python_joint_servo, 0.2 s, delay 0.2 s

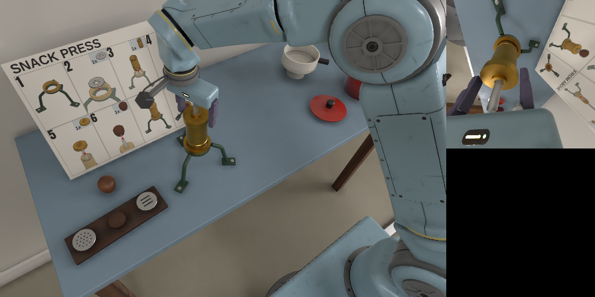R joints -17 32 1 88 -20 70 65, 582 169 198, 1 1 -100, 92 40 1, 70. Torso joints 482. Camera 171 380 678, 46 -37 -81, -58 -82 5
arm.servo_j([-0.297, 0.557, 0.023, 1.534, -0.348, 1.227, 1.139])
arm.gripper.move(0.070)
torso.move(0.482)

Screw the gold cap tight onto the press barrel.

arm.servo_j([-0.189, 0.530, 0.253, 1.602, -0.477, 1.202, 0.359])
